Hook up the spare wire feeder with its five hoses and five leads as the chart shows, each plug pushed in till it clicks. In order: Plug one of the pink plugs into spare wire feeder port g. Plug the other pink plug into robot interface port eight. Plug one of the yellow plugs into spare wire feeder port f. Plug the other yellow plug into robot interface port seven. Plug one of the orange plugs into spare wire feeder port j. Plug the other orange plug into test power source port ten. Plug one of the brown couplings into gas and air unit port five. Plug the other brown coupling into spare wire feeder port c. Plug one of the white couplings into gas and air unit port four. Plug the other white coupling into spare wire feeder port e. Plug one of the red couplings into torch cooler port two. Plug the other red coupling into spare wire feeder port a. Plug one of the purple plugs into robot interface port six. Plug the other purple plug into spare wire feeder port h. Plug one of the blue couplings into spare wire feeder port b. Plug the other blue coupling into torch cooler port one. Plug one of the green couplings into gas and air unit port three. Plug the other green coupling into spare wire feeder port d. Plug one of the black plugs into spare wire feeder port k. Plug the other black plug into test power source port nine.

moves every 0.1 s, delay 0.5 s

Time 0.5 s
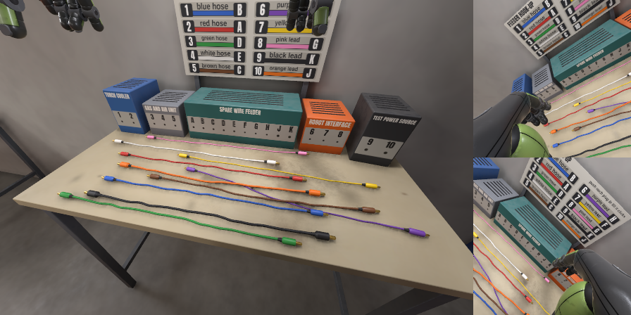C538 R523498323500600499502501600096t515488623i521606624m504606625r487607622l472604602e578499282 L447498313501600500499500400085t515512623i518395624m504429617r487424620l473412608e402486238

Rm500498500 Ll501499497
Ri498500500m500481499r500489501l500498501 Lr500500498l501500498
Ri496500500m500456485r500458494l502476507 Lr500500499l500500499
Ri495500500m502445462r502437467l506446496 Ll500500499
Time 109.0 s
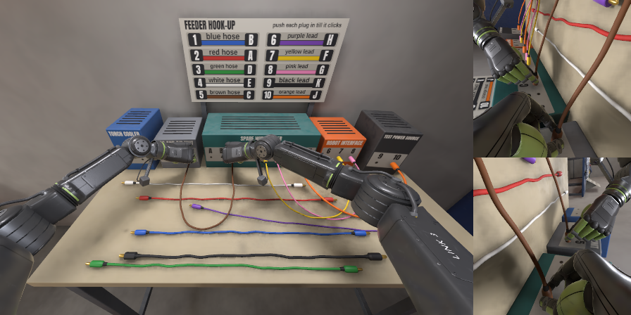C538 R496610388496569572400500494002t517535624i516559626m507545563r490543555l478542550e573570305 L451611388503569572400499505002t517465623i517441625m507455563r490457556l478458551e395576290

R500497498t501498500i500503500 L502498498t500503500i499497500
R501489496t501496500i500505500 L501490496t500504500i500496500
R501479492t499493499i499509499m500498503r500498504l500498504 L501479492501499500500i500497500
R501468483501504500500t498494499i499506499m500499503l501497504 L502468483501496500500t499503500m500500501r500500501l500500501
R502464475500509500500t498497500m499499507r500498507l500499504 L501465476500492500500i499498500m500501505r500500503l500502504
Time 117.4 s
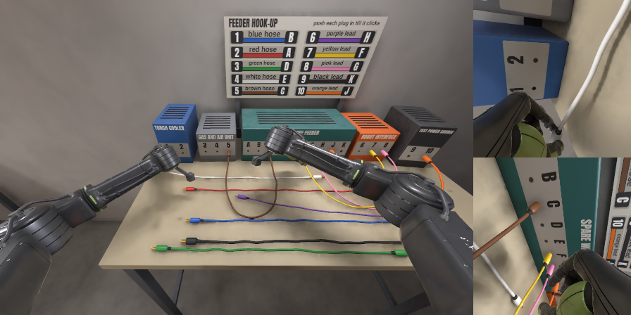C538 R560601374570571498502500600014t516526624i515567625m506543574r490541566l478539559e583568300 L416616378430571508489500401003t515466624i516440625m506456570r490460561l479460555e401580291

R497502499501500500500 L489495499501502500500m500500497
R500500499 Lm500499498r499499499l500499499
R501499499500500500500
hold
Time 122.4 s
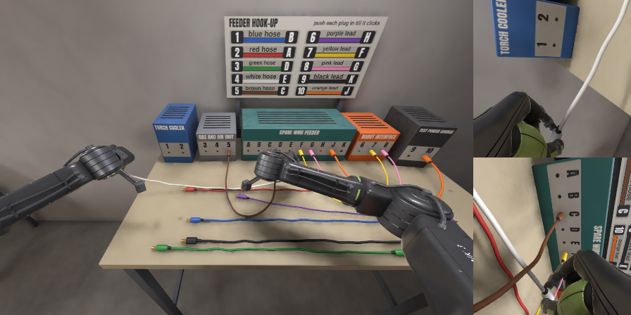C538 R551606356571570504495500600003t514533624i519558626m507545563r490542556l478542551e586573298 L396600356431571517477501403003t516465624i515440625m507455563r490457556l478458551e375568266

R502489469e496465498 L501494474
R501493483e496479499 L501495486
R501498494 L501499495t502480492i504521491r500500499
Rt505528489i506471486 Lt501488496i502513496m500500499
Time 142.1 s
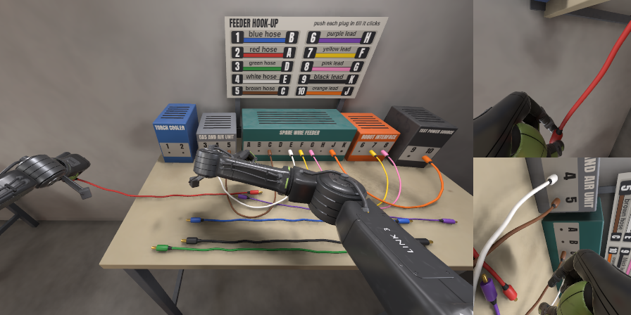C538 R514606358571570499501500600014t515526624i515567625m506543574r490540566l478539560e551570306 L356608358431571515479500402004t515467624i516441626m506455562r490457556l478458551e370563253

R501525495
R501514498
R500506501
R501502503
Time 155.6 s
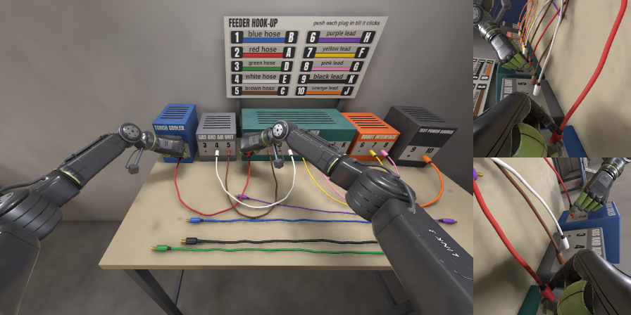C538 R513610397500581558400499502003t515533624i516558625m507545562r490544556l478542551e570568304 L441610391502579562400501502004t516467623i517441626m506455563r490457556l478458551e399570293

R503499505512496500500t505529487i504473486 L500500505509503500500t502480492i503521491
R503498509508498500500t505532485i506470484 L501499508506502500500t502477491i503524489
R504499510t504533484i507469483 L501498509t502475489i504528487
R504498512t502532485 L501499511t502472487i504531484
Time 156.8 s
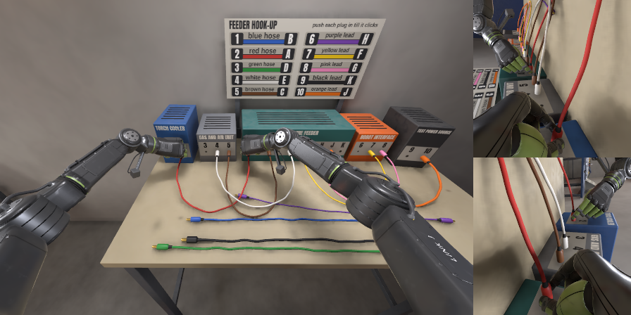C538 R513611402495569573400500494002t519535623i516559625m507545562r490544556l478542551e571572305 L441611396506569572400500508002t518465623i516441626m506455563r490457556l478458551e401574294

R501499498t500499500i500501500 L502498498t500501500i500499500
R501497498t500497500i499503500 Lt501502500i501497500
R502489496t500496500i499505500 L501493498t501504500i500495500
R501478492500501500500t498494501i499506500m500499505r500498503l501498503 L502487495t499506500i500493500m500502503r500502504l500502504e495492499
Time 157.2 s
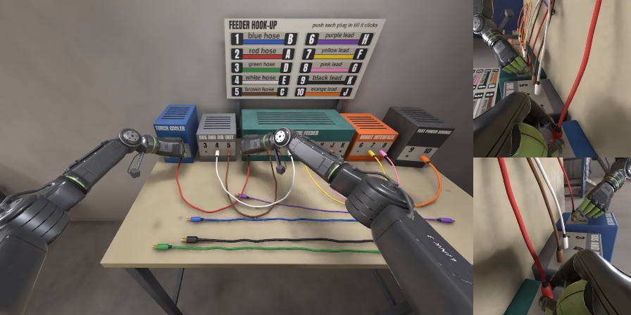C538 R513610402496569572400500494002t519535623i516559625m507545562r490544556l478542551e571572305 L441611396506569572400500508002t518465623i516441626m506455563r490457556l478458551e401574294

R501466481500505500500t497495501m500499504r500499503l501497505 L502480491500499500500t498506501i499495500m500503505r500501504l500501503
R504462471501510500500t497498500m500499507r500499505l501497505e532470494 L501477489500498500500t498503501m500501507r500502507l501502506
R516468467501514501500r500499503l500499505 L501475485500496500500m500500506l500500503
R530480468501517502500t499500500m499500504r500497504 L501476482500494500500t499499500m500499504r500500503l500500503
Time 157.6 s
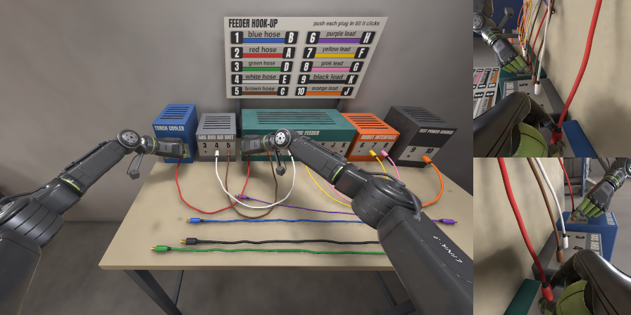C538 R513610399496568573400500495006t519532624i515562625m507545562r490544556l478542551e574572302 L441611394505569573400500507006t518468624i516439626m506455563r490457556l478458551e398574291

R542491473501517502500m499501503r500499504l500501503 L503479480500491501500m500499504r500500502l500500502
R548498477502516502500m500500502r500500504l501500502 L506484479500489500500m500500502r500500502
R550502479502515502500m500500502r500500502 L509489479500487500500m500500502
R550502480502515502500m500500502r500500501 L510493480499486500500r500500501l500501501
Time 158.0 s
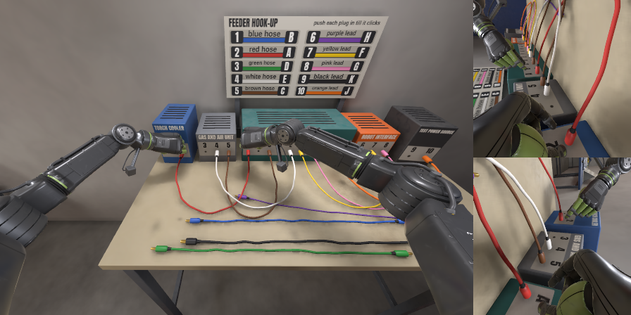C538 R514596391504567574400500505013t516527624i515567625m507543569r490542560l478539556e584563301 L441603391504569573400500505014t516474625i515433626m507457569r490459562l479460556e394570288

R549502480502515502500m500500502r500500501 L511496481499485499500r500500501
R549502480502515502500 L511498483500485499500
R550502480502516501500e524501471 L511500484500485499500e500499501
R549502480502515501500 L511501484500485499500
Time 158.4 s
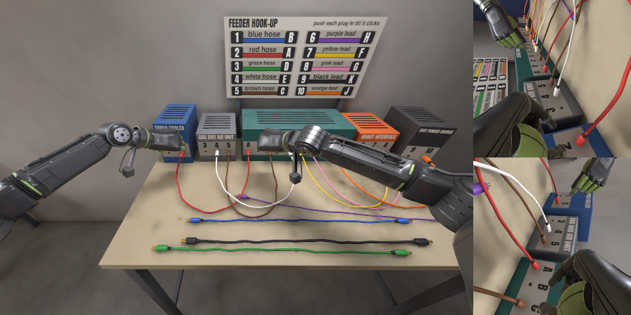C538 R533593380520566573404497529014t515527624i515567625m506544572r490540565l478539559e601560292 L442595383493569573400499491014t516473624i515433626m507457573r490460565l478460558e386565283

R549501480502515501500 L511500484500485500500
R549502480501515501500 L511501485500485500500
R549502480501515501500 L510501485500485499500
R549503480501515501500 L510501485500486499500
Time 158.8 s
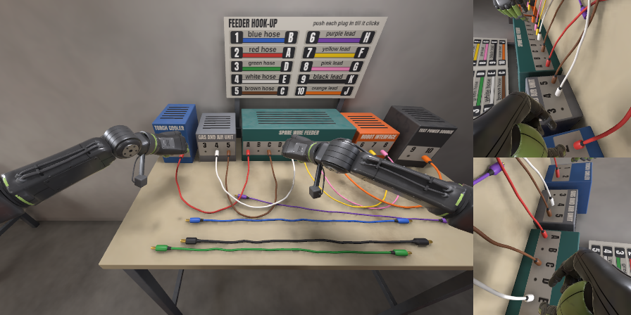C538 R554595371534564569413494549013t515527624i515567625m506543574r490540566l479539560e614564279 L446594375478569569404500470014t516473624i515433626m507457574r490460566l478461559e383562280

R550503480500515501500 L510501485500486500500
R549503480500515501500 L511502485500485500500
R549503481499516501500 L511502485500485500500
R549505481498515501500 L510502485500485500500
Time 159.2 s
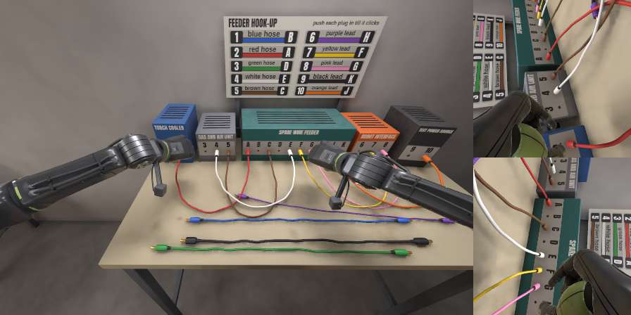C538 R576595363547563561426491567013t515527624i515567625m506543574r490540566l479539560e623564266 L450595369464569562413500450014t516473624i515433626m507457574r490460566l478461559e385564282

R548505481498515501500 L509502485500486500500
R548505480497515501500 L510502485500486500500
R548505481497515501500 L510502485500485500500
R549505481497515501500 L509503485500485500500
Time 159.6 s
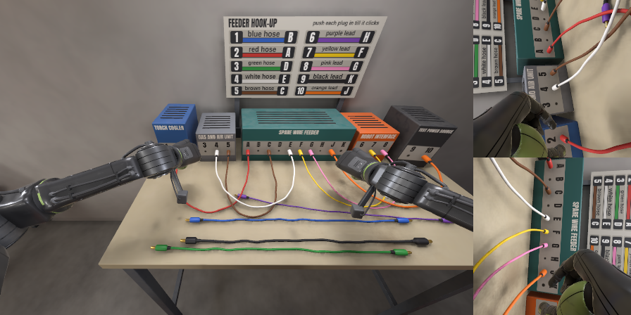C538 R597597354559564550443489581013t515527624i515567625m506543574r490540566l479539560e628562253 L454596362452570553426500433014t516473624i515433626m507457574r490460566l478461559e390567287

R549505481497515501500 L509503485499486499500e523502513
R548505481497515501500 L509503485499486499500
R548505481497515501500 L509503485500486500500
R549505481497515501500 L510504485500485500500
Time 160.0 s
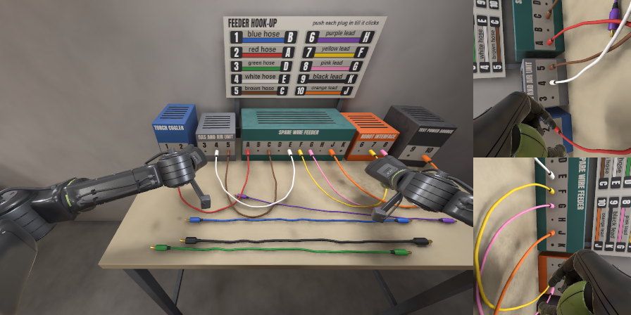C538 R619600345567567533463492592013t515527624i515567625m506543574r490540566l479539560e631558243 L458597356442570542442500419014t516473624i515433626m507457574r490460566l478461559e398569293

R549505481498514501500 L510503486499486500500e526486514
R547505481498514501500 L510502486499487500500e522457517
R539504484498512501500 L507501489500489500500e519452514
R527502488498509500500 L504500492500491500500e514468508
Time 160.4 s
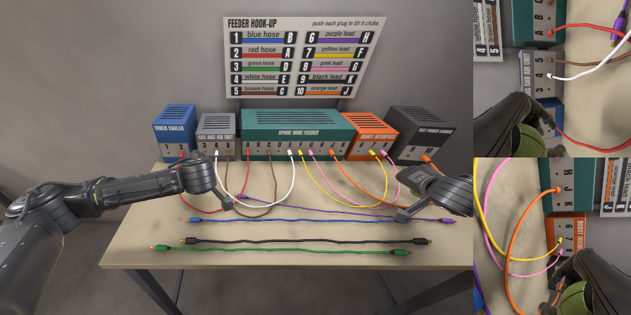C538 R640603337571569515484495599013t515527624i515567625m506543574r490540566l479539560e632556236 L462599349435570529460500408014t516473624i515433626m507457574r490460566l478461559e407571298

R513500494 L501500495500495499500e510483504
R503499498 Le503495501
R499497499500500500500e500501501
hold
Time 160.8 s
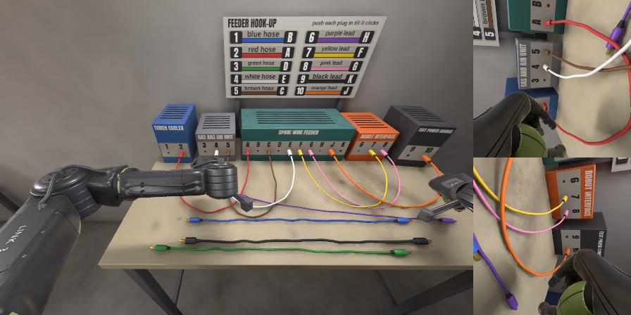C538 R661606328571571497505499600013t515527624i515567625m506543574r490540566l479539560e632554232 L466600343430570515479500402014t515473624i515433626m507457574r490460566l478461559e417564304

hold
L499497499500500500500
R499499499 L499499499
R498499499 L498499500
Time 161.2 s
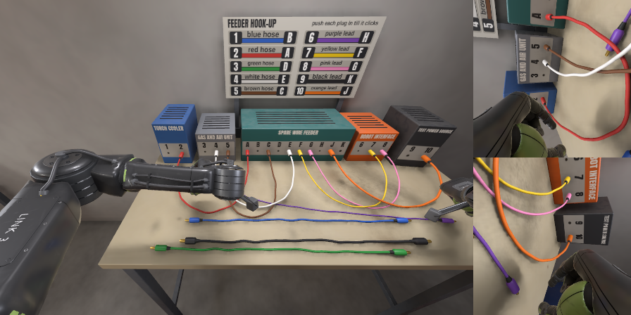C538 R666607326570571492511500599013t515527624i515567625m506543574r490540566l479539560e632555232 L467602341430570510485500401014t515473624i515433626m507457574r490460566l478461559e421557306

R497499499 L497499500
hold
hold
hold
R497509499
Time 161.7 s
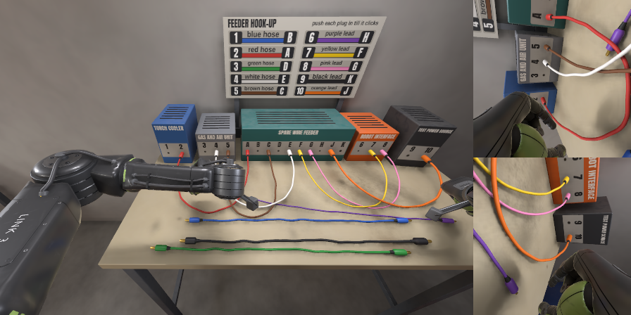C538 R666606326570571492511500599013t515527624i515567625m506543574r490540566l479539560e632554232 L467601341430570510485500401014t515473624i515433626m507457574r490460566l478461559e421557306

R495519498
R494526498
R495529497
R496526498
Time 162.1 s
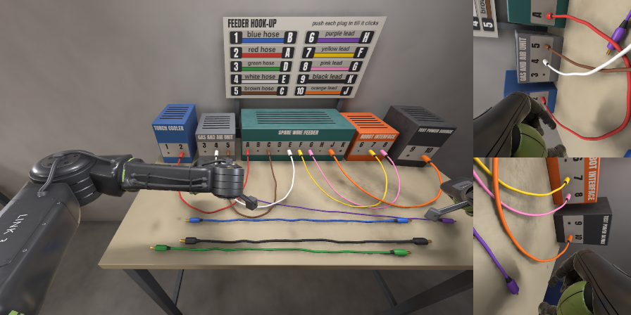C538 R666606326570571492511500599013t515527624i515567625m506543574r490540566l479539560e632554232 L466601342430570510485500401014t515473624i515433626m507457574r490460566l478461559e420557306

R498520499
R499512499
R499505499
hold
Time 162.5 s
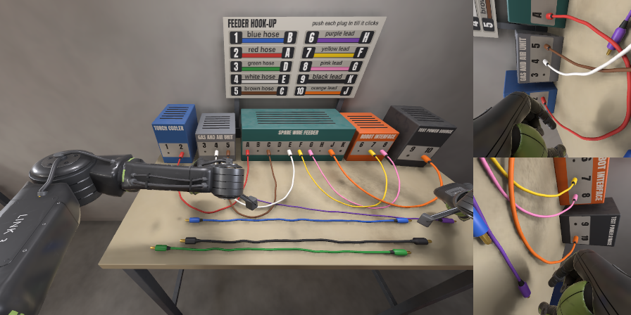C538 R664614326570571492511500599013t515527624i515567625m506543574r490540566l479539560e632555234 L466601342430570510485500401014t515473624i515433626m507457574r490460566l478461559e420557306

hold
hold
R500500499t502505500i501494500
R500499499t501505500
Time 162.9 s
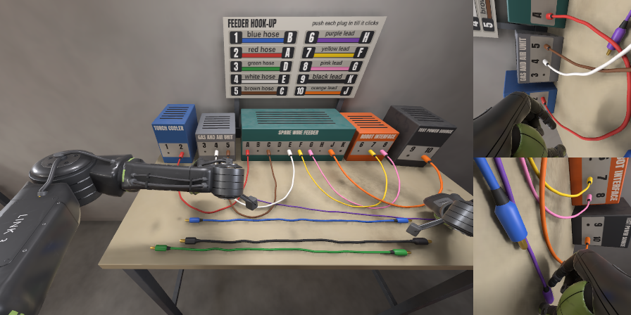C538 R664623325570571492511500599013t514527624i515567625m506543574r490540566l479539560e632557236 L466601342430570510485500401014t515473624i515433626m507457574r490460566l478461559e420557306

Ri501494500
Rt501504500i501493500
Rt501504500i501493500
R499499498t500504500i501492499 Le502495501
R499495498500500500500t500499500i501492499e501498499
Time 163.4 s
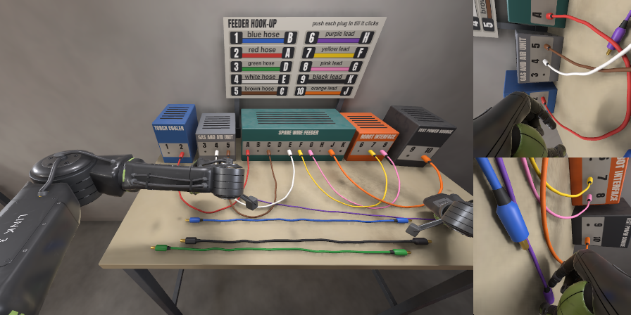C538 R664623326570571492511500599011t514529624i515566626m506543574r490540566l479539560e632558236 L466601342430570510485500401014t515473624i515433626m507457574r490460566l478461559e421557306

R495490498t501510497i502486496m500500499r500500499l500500499
R482485499500497500500t503521492i504478491m500500497r500500497l500500497 Le502493501
R466487499500495500500t502520493i503484493l501500497
R459485498500494500500t502515495i502488495m500500497r500500497e500498497 Le503491501
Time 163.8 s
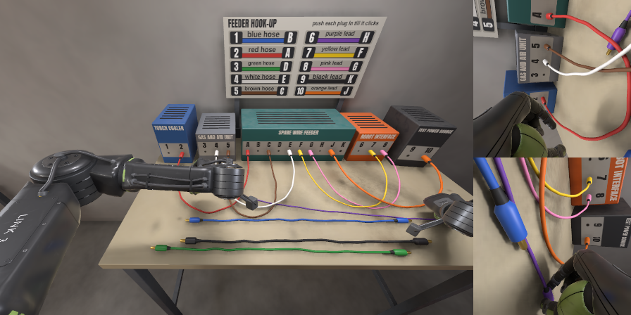C538 R664623326570571493511500599004t515533624i515561627m506543574r490540566l479539560e632557236 L466601342430570510485500401014t515473624i515433626m507457574r490460566l478461559e421556306

R458487498500494500500m500500497r500500497l501501497e500497498
R459488499500493500500t502516495i503484494m500500497 L500499499e505491501
R459488499500493500500t502514496i503485495m500500497r500500497l500500498 Le505491501
R458489499500494500500t501513496i502486495m500500497r500501497l500500498
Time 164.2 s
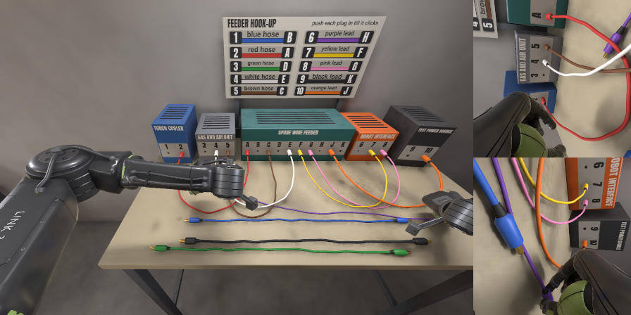C538 R659619325570571494508500600002t515533624i516557626m506543572r490540564l478539558e632556235 L466601342430570510485500401014t515473624i515433626m507457574r490460566l478461559e421554306

R459490499500494500500m500500497l500500498 Le502493500
R466490499500495500500m500500497r500501498l500501498 Le504491500
R475492499500496500500
R487495499m500501498r500501498l500501499 Le502494500
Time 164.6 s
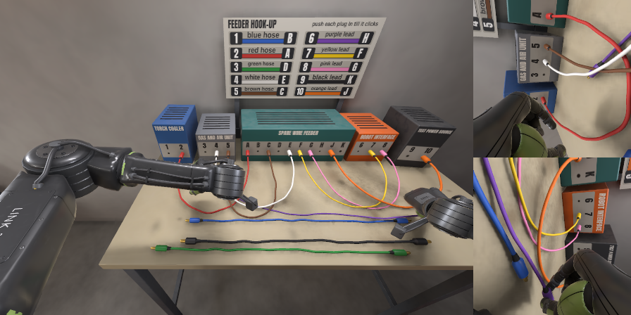C538 R642615326571571502498500600002t515534624i516558626m507544569r490540561l479540555e632556233 L466602342430570510486500401014t515473624i515433626m507457574r490460566l478461559e422551306

hold
R499499499
Rt502513496m500500499r499501499l500501499
hold
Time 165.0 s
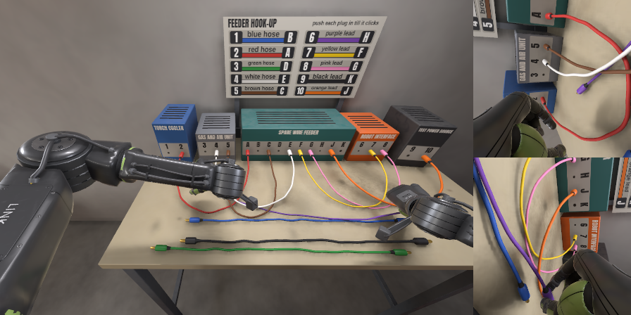C538 R626611326570571507490500600002t515534624i516558626m507544565r490541558l478540552e632556235 L466601342430570510486500401014t515473624i515433626m507457574r490460566l478461559e422547306

B500496500
B500489500
B501481500
B501473500
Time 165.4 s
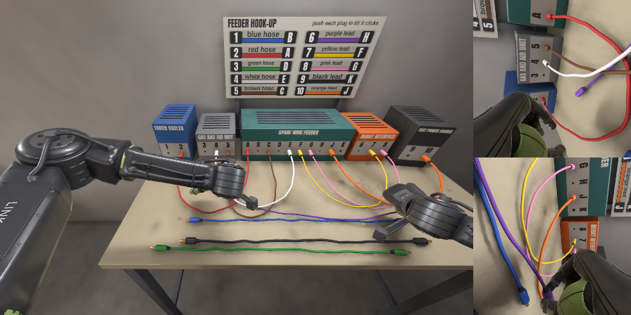C538 R624611326570571508489500599003t515534624i516558626m507545564r490542556l478541551e632556236 L466601342430570510485500401014t515473624i515433626m507457574r490460566l478461559e423545306

B501466500
B501459500
B501454500
B501449501
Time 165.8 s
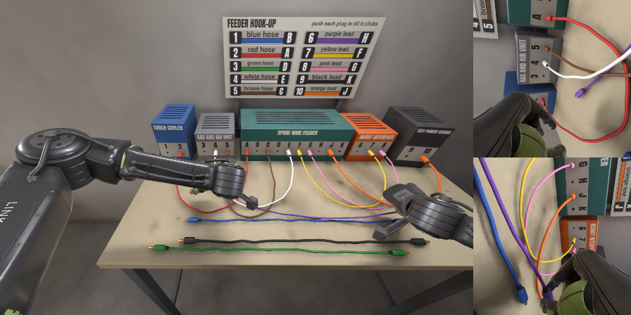C538 R625610326570571508489500599003t515534624i516558626m507545563r489542556l478542551e633556236 L467601342430571510486500401014t515473624i515433626m507457574r490460566l478461559e423545306

B501445501
B502443500
B502441500
B502439500
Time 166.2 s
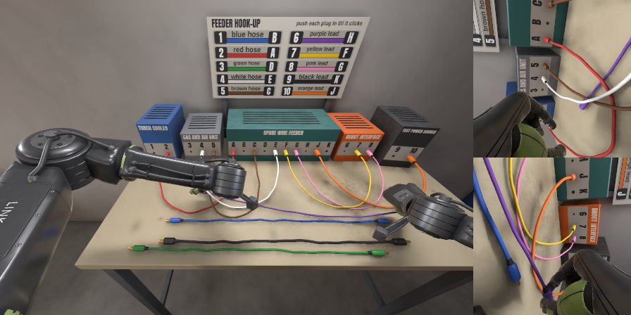C538 R625610326570571508489500599003t515534624i516558626m507545563r489542556l478542551e630556235 L467601342430571510486500401014t515473624i515433626m507457574r490460566l478461559e421545306

B501439500
B501441500
B502444501
L497499499 B502447501
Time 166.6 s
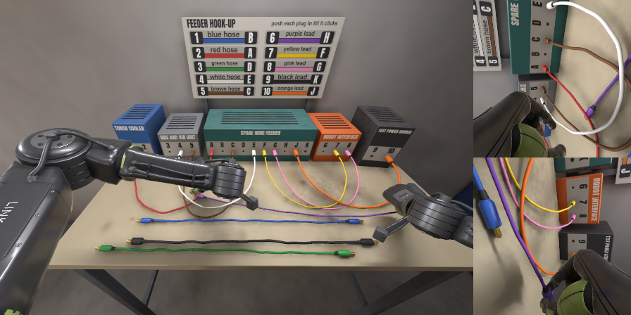C538 R624611326570571508489500599003t515534624i516558626m507545563r489542556l478542551e629556236 L467601342430570510485500401014t515473624i515433626m507457574r490460566l478461559e420545306

B501452500
B501457500
B501463500
B501469500
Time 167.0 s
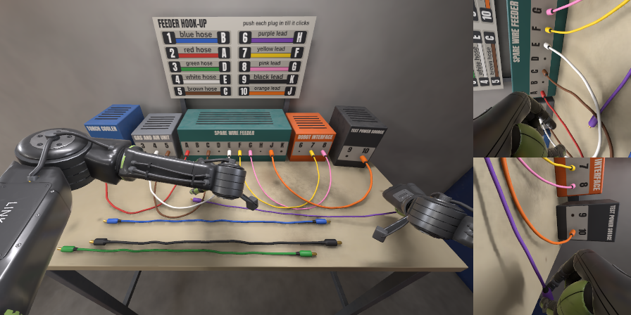C538 R624611326570571508489500599003t515534624i516558626m507545563r489542556l478542551e628556236 L466601342430570510486500401014t515473624i515433626m507457574r490460566l478461559e419545306

B500476500
B500485500
B500493500
hold
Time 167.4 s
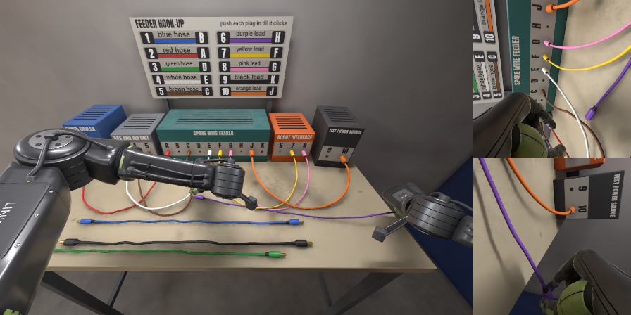C538 R624611326570571508489500599003t516534624i516558626m507545563r489542556l478542551e629556236 L466601342430570510486500401014t515473624i515433626m507457574r490460566l478461559e420545306

hold
hold
hold
R501499499 L501499499
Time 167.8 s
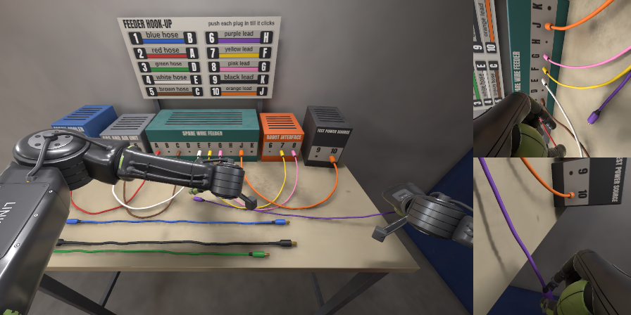C538 R623611326570571508489500599003t516534624i516558626m507545563r489542556l478542551e630556236 L465601342430570510486500401014t515473624i515433626m507457574r490460566l478461559e420545306

hold
hold
hold
Rt500514495i502487495r500501500
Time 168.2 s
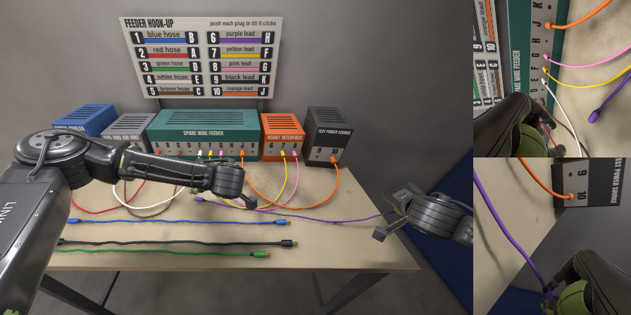C538 R624610326570571508489500599003t516534624i516558626m507545563r489542556l478542551e632556236 L466601342430571510486500401014t515473624i515433626m507457574r490460566l478461559e423545306

R499499499
hold
hold
L500511503500502500500e505497501
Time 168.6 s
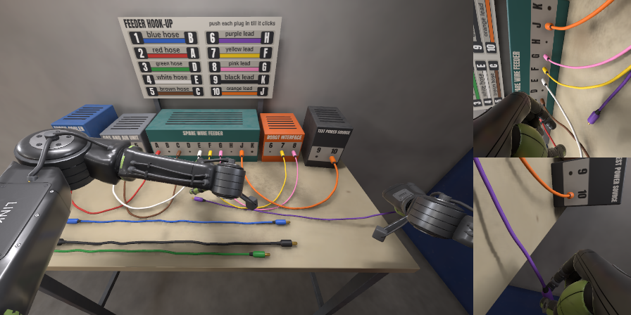C538 R624610326570571508489500599003t516534624i516558626m507545563r489542556l478542551e632556236 L466601342430570510486500401014t515473624i515433626m507457574r490460566l478461559e422545306

L500524507500504500500e504498501
L501535511501506500500
L502540511500507499500
L501538507500505499500
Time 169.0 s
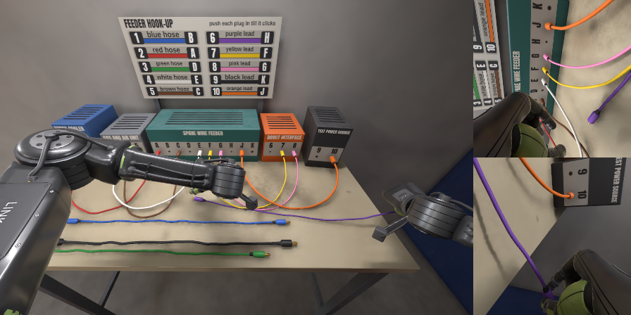C538 R624610326570571508489500599002t515534624i516559626m507545563r490543556l478542551e632556236 L466601342430570510486500401014t515473624i515433626m507457574r490460566l478461559e422545306

L500531503
L499519500
L499508499
hold
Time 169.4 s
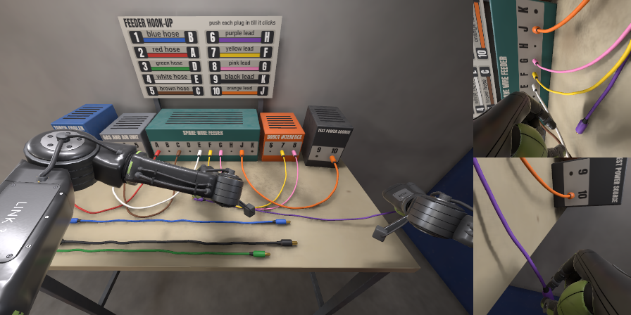C538 R624610326570571508489500599002t515534624i516559626m507545563r490543556l478542551e632556236 L467612345430570515479500402014t515473624i515433626m507457574r490460566l478461559e424546307

hold
hold
L497500499t501495500i500506500
L496500500e500497500
